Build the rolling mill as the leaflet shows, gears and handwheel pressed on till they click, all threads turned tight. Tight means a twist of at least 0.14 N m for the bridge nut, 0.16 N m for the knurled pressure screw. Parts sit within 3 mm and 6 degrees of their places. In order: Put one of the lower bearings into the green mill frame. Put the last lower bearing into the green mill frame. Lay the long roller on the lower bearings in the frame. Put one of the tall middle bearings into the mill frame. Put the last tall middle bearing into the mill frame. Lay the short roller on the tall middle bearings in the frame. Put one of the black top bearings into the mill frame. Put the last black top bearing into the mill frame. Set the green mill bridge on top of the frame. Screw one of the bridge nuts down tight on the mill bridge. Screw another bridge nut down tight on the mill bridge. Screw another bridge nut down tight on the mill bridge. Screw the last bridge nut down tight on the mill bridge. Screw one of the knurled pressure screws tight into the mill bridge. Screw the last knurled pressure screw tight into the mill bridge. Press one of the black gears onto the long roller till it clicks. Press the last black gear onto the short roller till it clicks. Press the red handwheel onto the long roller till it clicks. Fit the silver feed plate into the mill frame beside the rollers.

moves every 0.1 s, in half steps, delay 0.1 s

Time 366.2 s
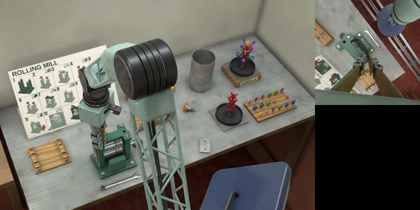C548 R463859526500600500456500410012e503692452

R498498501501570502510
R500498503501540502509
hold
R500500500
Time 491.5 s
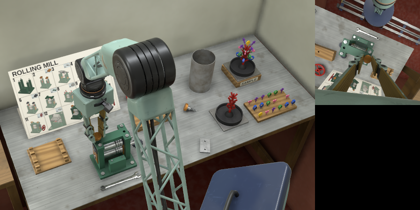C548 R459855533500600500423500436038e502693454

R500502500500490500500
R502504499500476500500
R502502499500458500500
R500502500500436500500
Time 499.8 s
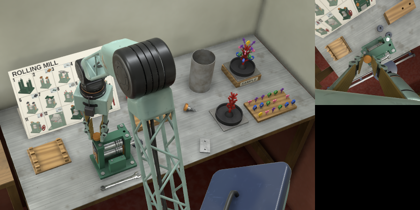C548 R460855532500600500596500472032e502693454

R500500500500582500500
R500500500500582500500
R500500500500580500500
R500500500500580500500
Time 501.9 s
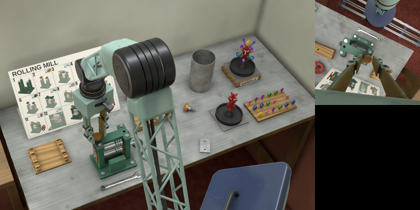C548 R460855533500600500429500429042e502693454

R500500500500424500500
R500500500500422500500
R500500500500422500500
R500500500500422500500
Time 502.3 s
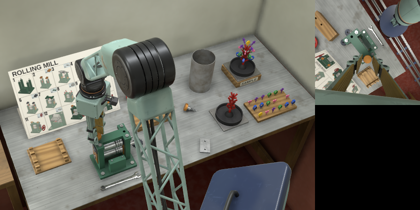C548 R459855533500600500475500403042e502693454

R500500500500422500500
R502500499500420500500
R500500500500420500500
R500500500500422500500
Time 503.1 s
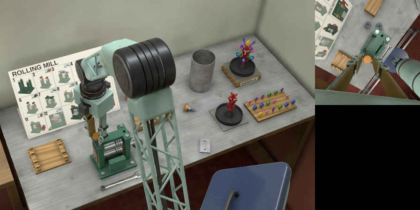C548 R460855533500600500582500443042e502693454

R500500500500422500500
R500500500500422500500
R500500500500420500500
R500500500500420500500
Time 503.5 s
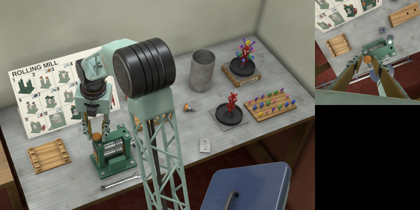C548 R460855533500600500600500499042e502693454

R500500500500422500500
R500500500500422500500
R500500500502422499500
R500500500502422499500
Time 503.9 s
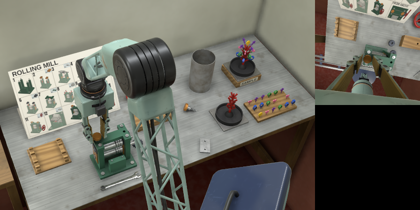C548 R460855532499600500582501557042e502693454

R500500500500422500500
R501500502500422500500
R500500500500420500500
R499500498500422500500
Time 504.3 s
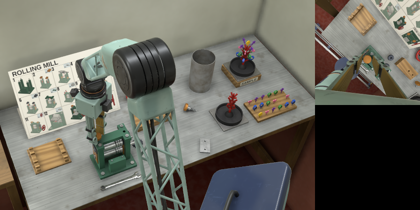C548 R460855533500600500536500593042e502693454

R500500500500422500500
R500500500500422500500
R500500500500422500500
R500500500500422500500
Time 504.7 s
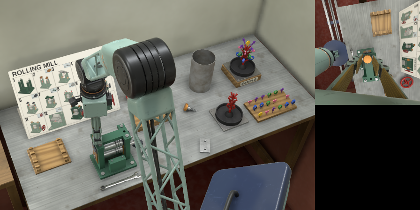C548 R460855532500600500476500597042e502693454

R500500500500420500500
R500500500500422500500
R500500500500422500500
R500500500500422500500
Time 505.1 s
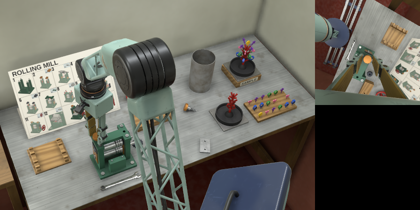C548 R460855532500600500425500567042e502693454

R500500500500422500500
R500500500500420500500
R500500500501420502500
R501500502501422502500
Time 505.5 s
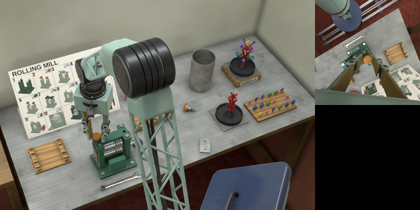C548 R460855532500600500401500512042e502693454

R501500502500446500500
R500500500
R499500498500496500500
R500500500500500500481
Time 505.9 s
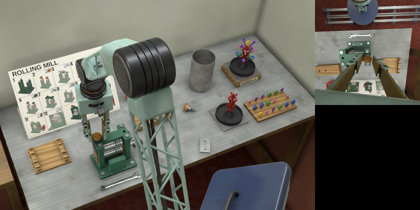C548 R460855533500600500404500472043e502693454

R500500500
hold
hold
hold
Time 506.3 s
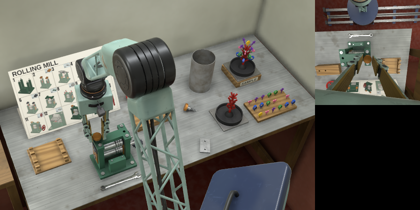C548 R460855532500600500404500472033e502693454

hold
hold
hold
R500500500500536500500
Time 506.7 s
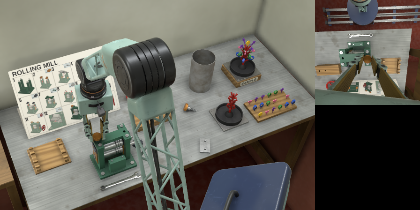C548 R460855532500600500404500472032e502693454

R500500500500570500500
R500500500500580500500
R500500500500580500500
R500500500500582500500
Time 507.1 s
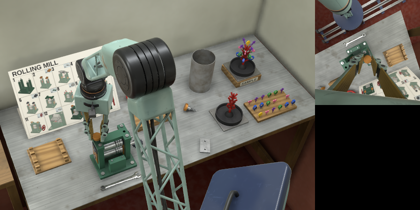C548 R460855532500600500402500521032e502693454

R500500500500582500500
R500500500500580500500
R500500500500582500500
R501500502500582500500
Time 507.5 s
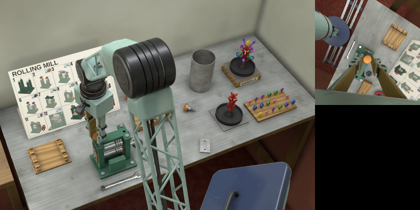C548 R460855532500600500433500574032e502693454

R501500502500582500500
R500500500500580500500
R500500500500580500500
R500500500500582500500
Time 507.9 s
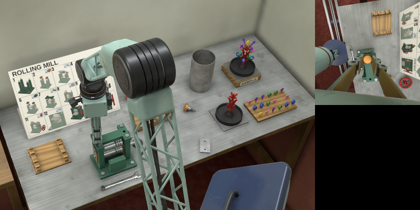C548 R459855532500600500489500599032e502693454

R500498500500582500500
R500498500500580500500
R500498500500580500500
R500498500498582501500
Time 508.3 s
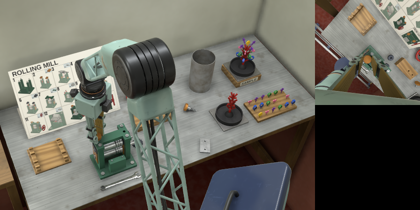C548 R459855533500600500550500587032e502693454

R500498500498582501500
R500498500500582500500
R500498500500580500500
R500498500498580501500
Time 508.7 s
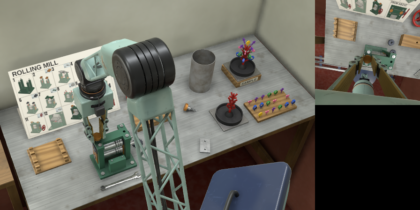C548 R460855533500600500591500541032e502693454

R500498500500582500500
R500498500500582500500
R500498500501580502500
R500498500501580502500
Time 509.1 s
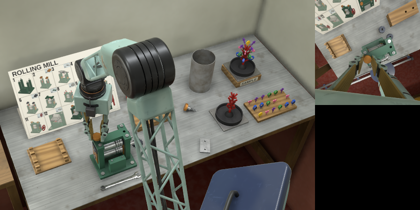C548 R460855533500600500598500480032e501693454

R500498500501582502500
R500498500500582503500
R500498500500582503500
R500498500501582502500
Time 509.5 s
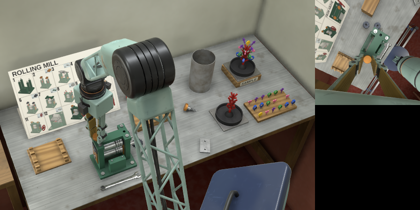C548 R460856533500600500568500427032e501693454

R500498500500582500500
R500498500500580500500
R500498500501580502500
R500498500500582500500
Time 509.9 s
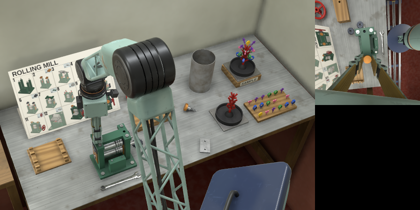C548 R460856533500600500512500401032e502693454

R500498500500582500500
R500498500500580500500
R500498500500580500500
R500498500500582500500
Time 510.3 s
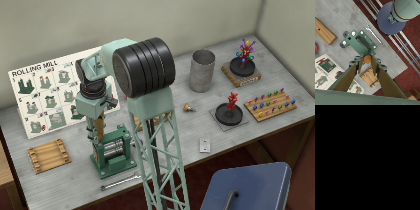C548 R460856532500600500452500412032e502693454

R500498500500564500510
R500496500500528500500
R500496500500506500500
hold
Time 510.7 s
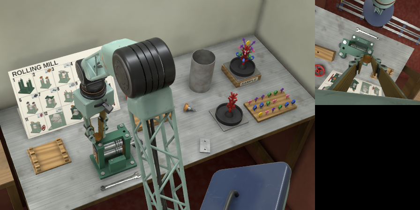C548 R460855533500600500423500436036e502693454

R500500500
hold
R500502500500492500500
R500502500500476500500
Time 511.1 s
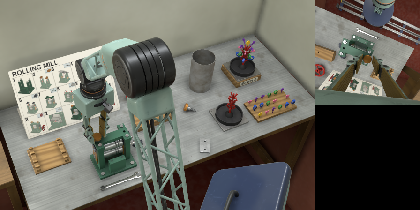C548 R460855533500600500424500435042e502693454

R500502500500456500500
R500502500500436500500
R500500500500424500500
R500500500500422500500
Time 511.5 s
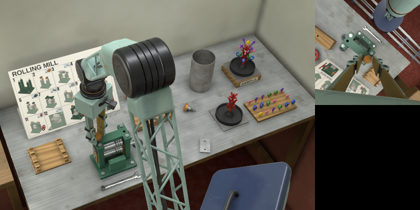C548 R460856533500600500454500411042e502693454

R500500500500422500500
R500500500500422500500
R500500500500422500500
R500500500500422500500
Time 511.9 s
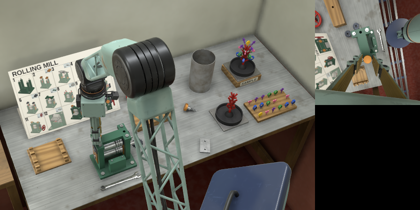C548 R460856533500600500513500401042e502693454

R500500500500422500500
R500500500500422500500
R500500500500420500500
R500500500500422500500
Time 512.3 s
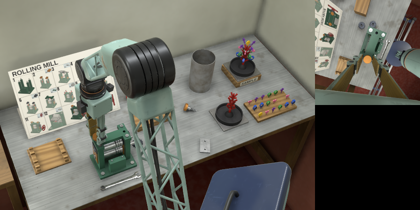C548 R460856533500600500567500426042e502693454

R500500500500422500500
R500500500500422500500
R500500500500422500500
R500500500500422500500
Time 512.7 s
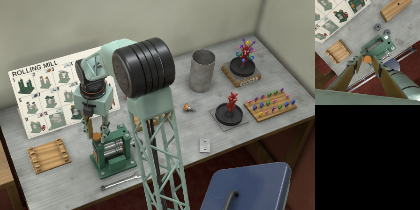C548 R460856533500600500597500477042e502693454

R500500500500420500500
R500500500500420500500
R500500500500422500500
R500500500500422500500
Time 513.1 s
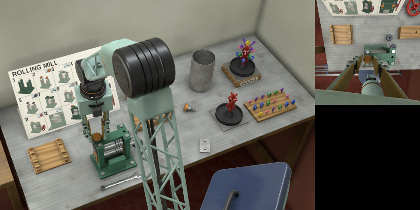C548 R460856533500600500593500537042e502693454

R500500500500422500500
R500500500500422500500
R500500500500422500500
R500500500500422500500
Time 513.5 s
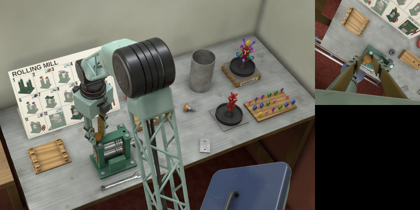C548 R460856533500600500556500583042e502693454

R500500500500420500500
R500500500500420500500
R500500500500422500500
R500500500500422500500
